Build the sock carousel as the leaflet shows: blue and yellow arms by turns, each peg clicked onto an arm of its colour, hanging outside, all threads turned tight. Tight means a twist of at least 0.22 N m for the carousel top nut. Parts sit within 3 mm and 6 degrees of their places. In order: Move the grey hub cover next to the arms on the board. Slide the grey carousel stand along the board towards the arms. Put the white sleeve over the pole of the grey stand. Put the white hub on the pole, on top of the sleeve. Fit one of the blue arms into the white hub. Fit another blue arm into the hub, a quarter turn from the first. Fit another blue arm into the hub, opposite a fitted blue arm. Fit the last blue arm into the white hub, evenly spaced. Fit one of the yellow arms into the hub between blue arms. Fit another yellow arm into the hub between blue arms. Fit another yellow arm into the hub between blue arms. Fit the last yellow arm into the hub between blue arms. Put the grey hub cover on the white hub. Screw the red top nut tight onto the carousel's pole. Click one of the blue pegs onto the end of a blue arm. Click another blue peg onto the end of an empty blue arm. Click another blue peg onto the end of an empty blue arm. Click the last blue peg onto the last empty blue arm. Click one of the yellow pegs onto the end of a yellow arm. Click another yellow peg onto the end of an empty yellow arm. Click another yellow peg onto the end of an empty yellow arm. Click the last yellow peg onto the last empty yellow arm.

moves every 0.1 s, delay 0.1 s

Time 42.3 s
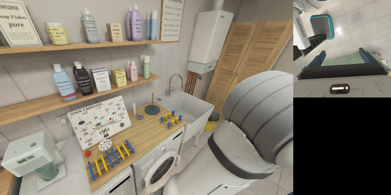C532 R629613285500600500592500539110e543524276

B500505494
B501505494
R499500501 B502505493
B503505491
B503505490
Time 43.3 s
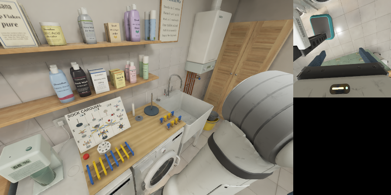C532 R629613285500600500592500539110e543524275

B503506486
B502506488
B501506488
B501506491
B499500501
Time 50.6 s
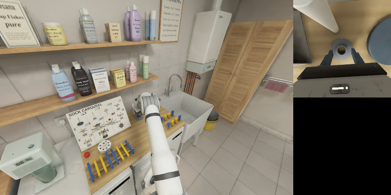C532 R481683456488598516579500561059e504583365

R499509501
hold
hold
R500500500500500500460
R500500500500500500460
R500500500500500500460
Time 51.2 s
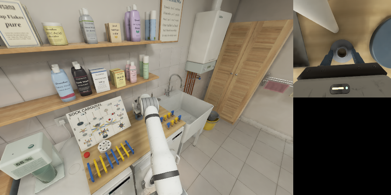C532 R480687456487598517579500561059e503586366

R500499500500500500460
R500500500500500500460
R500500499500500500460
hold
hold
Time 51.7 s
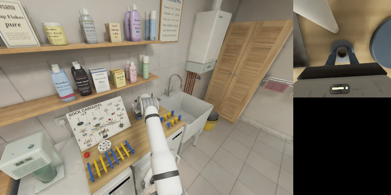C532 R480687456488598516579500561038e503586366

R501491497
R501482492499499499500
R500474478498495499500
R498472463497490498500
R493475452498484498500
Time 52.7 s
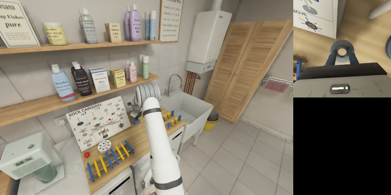C532 R474672423487599508547499588038e500558348

R476515452500479502500
R478519459500483503500
R483520473500490503500
R490518485500496503500
R495517494
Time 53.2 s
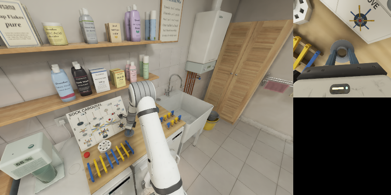C532 R462681400481598503514500599038e494553342

R499515498
R500509500
hold
hold
R500500500
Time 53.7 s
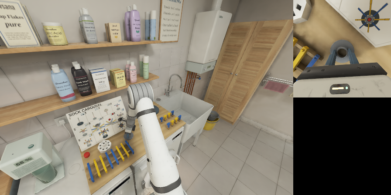C532 R461687398480598503513500599038e493556344

R500500500500500500517
hold
hold
hold
hold
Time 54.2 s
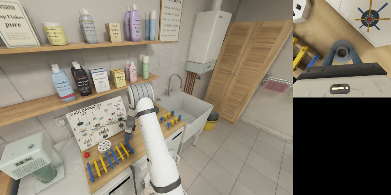C532 R461687398480598503514500599055e493556344

hold
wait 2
R502490499
R505479500
R511472506501503503500
R517472515501507507497
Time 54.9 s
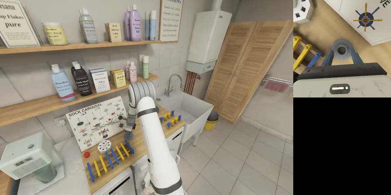C532 R462681399479598503514500599055e494553342

R526472527502509510500
R532473536502511511497
R536476541503511510500
R538479544503511510500
R538482545503511510500
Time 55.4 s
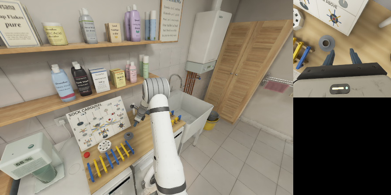C532 R478667416463592513532500595049e508549342

R538483546504510509497
R538484547505510508500
R538485547505510508500
R537486548505510508500
R536488549505510508500
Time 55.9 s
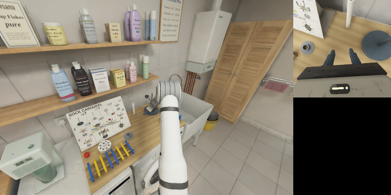C532 R499658442452583527549500587046e522555349

R535490550505510508500
R535491551506510508500
R531493551507510508500
R526495549507510508500
R517499539506509506500
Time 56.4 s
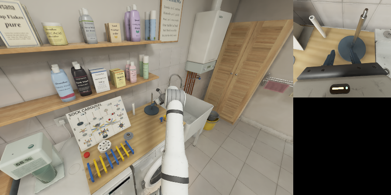C532 R517653469447572544564500577046e534570359

R509501527504506504500
R503500513503503502500
R501500504
hold
hold
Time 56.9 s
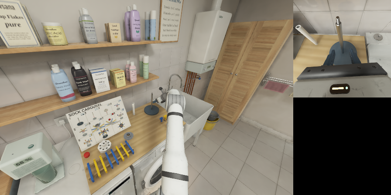C532 R521653479447567552570500572046e537580364

R495505504
R490509508
R487513511
R486514511
R487514511500501500500
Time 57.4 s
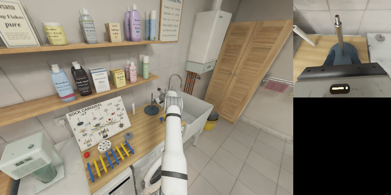C532 R517657483447567552570500572046e535585366

R489513510
R491512509
R492510508
hold
R499501501
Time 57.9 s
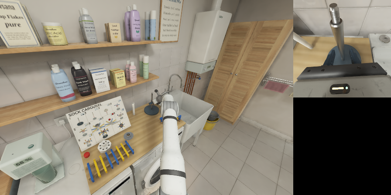C532 R511664488447567552570500571046e532595369

hold
R500500500500500500460
R500500500500500500460
R500500500500500500460
R500499500500500500460
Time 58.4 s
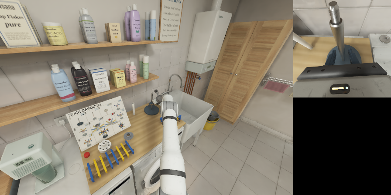C532 R511664488447567552570500571035e532596370

hold
hold
R500499499
hold
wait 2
R498499490
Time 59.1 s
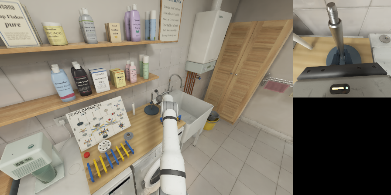C532 R511664488447567552571500571014e532596370

R496499479
R494500467
R491501459
R491500462
R492499464
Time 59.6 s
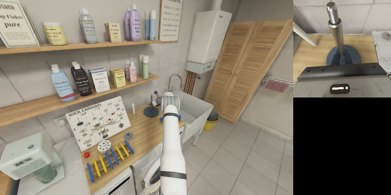C532 R510664478448567553571500570014e531582365

R491499463
R491499462
R491499462
R491499463
R491499463
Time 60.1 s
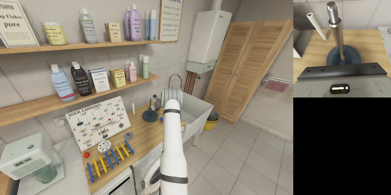C532 R506664461448566553572500570014e529567357

R491499463
R491499462
R491499462
R491499462
R492499463
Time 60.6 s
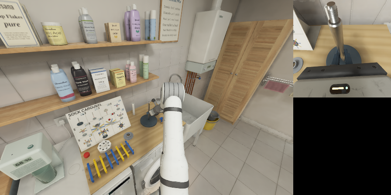C532 R502664444447566553571500570014e527557350

R493499463
R493499462
R494499463
R494499463
R495499462
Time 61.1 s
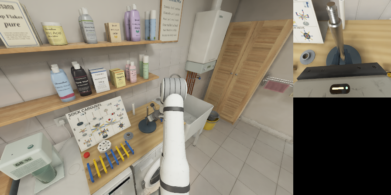C532 R499664427448567553571500570014e526549342

R495499462
R496499462
R497498463
R498498466
R499498472
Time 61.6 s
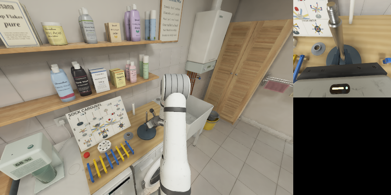C532 R497664409448567553571500570014e525543335

R499498483
hold
hold
R499498496500498500526
hold
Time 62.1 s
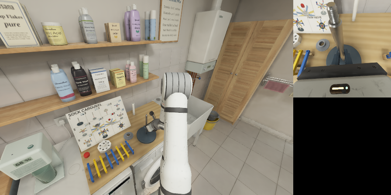C532 R497664403448567553571500570014e525541333

hold
R500498496
hold
hold
hold
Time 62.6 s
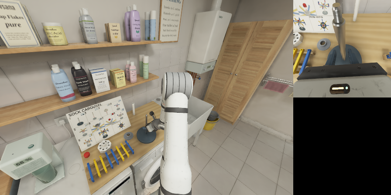C532 R497664402447567552570500571040e525541333

hold
R506493494
R512485489
R516479485
R519477487
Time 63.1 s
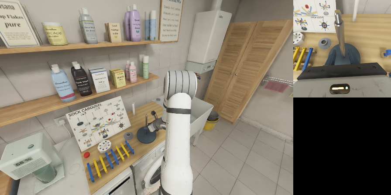C532 R500659399447567552570500571040e526538329

R523474501499501499500
R525471517499501498503
R518470534498501497500
R508471546496502496500
R493477553495503496500
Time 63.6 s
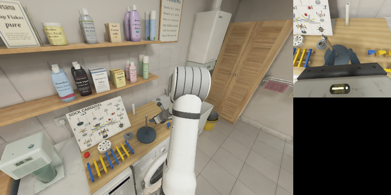C531 R511644407450570551571500570043e529532319

R480484555495504496500
R471490554496504496500
R467495552496504496500
R463499550496504496500
R460503549496503496500
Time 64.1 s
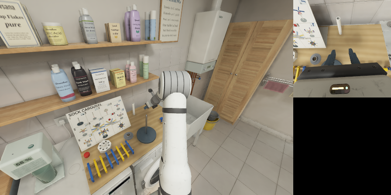C532 R498638436459578547575500566043e522539330

R458506546497503497500
R457510543497503498500
R457513539497503498500
R459516534498502498500
R467516524499502499500
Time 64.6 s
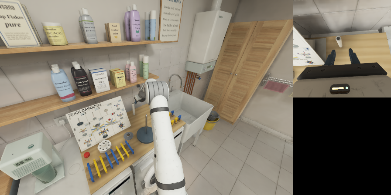C532 R476642460466584543579500562043e510556348

R478513514
R489507506
hold
hold
hold
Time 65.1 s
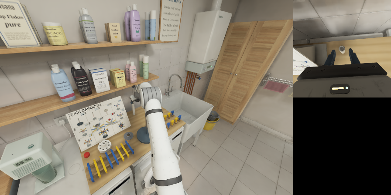C532 R468647465467584543580500561043e504565355

hold
R497508503
R494516506
R493520508
R494517508
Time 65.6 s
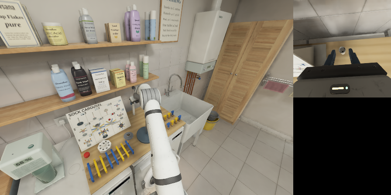C532 R466652467467584543580500561043e503568357

R496509505
hold
hold
R500500499500500500460
R500500499500500500460
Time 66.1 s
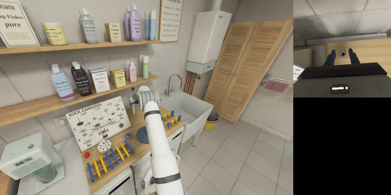C532 R465655469467584543580500561043e502573359

R500500500500500500460
hold
hold
hold
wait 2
R500489499
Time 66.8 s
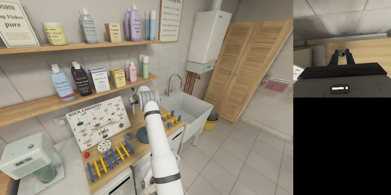C532 R465655469467584543580500561023e502573359

R501478499
R501470498500499500500
R504467494500498500500
R511463484499495500500
R518459473499493500500
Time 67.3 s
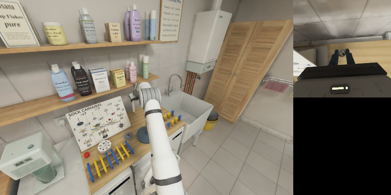C532 R466642467466584543578500562023e503567356

R523458466500493500500
R525460463500494500500
R526461461499494499500
R526462460499495499500
R527463459499495500500
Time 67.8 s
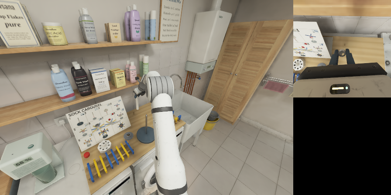C532 R479620448462584538570500571023e512547340

R528465458499495500500
R529466457500496500500
R529468457500496500500
R529469456499496500500
R530472456499497500500
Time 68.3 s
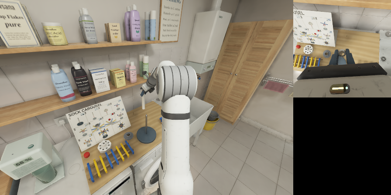C532 R494602425458584535564500577023e519531317

R530476456499497500500
R528481458
R522489466500498499500
R515497477
R508504489
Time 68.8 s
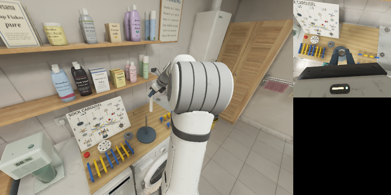C531 R507592404457584534561499579023e523524296

R503507497499500500500
R501505500
hold
hold
R492500499
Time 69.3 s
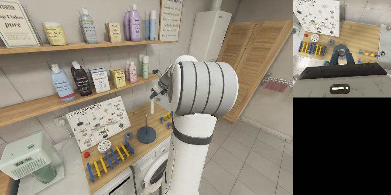C532 R509594402457584533561500579023e523523294

R484500499
R480500499
R480499499
R484501499
R489504499
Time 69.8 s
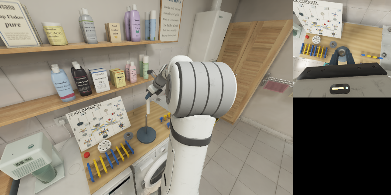C532 R500594401457584533561500579023e522523293

R494507499
R498509499
R500510500
R501511500
R501512500
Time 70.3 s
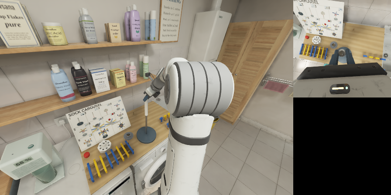C532 R498599401457584533561500579023e521523293

R500512500
R500507500
R500502500
hold
hold
R500511499
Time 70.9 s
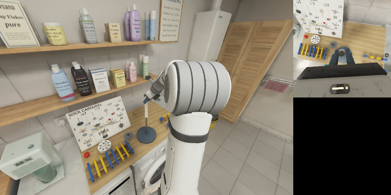C532 R498603401457584533561500579023e521523295

R500524499
R501537500
R501545500
R500549500
R500549499
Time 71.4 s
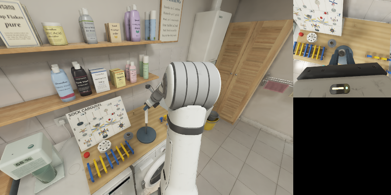C532 R498620401457584533561500579023e521525300

R500549499
R500547499
R500540499
R500532499
R500524499
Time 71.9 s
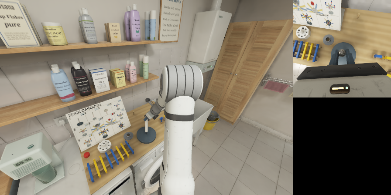C532 R498645401457584533561500579023e522530315

R500518499
R500509499
R500502499
hold
hold
R500501499500500499515
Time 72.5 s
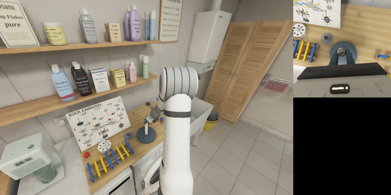C532 R498651401457584533561500579023e522533320

hold
R500500499
hold
hold
hold
R505490497
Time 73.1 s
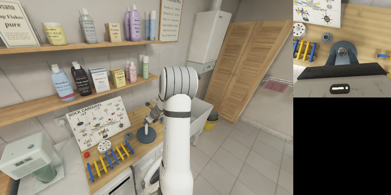C532 R498651401458584533561499579038e522533320

R510480493
R514473489
R513470488499500500500
R506464488497501498500
R495460487495502495504
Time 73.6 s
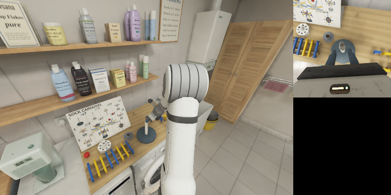C532 R503640397458584533561500579038e523528310

R477462483494504493500
R461468480494507492507
R450479478495510494500
R445490478496512496500
R443501479497514498500
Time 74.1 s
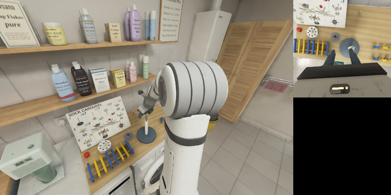C532 R489623387471591528569499572045e518523292

R442508479498514499503
R443514480499514500500
R446518482499515501500
R449522485500515502500
R452525486501514502500
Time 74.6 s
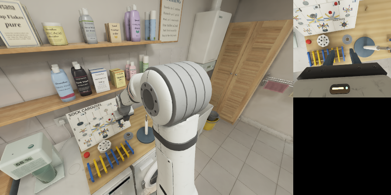C532 R459627377482593532586499551048e510523291

R456527487501514502500
R460529489502514502500
R463531491503515502500
R466533492503515502500
R469536493504515502500
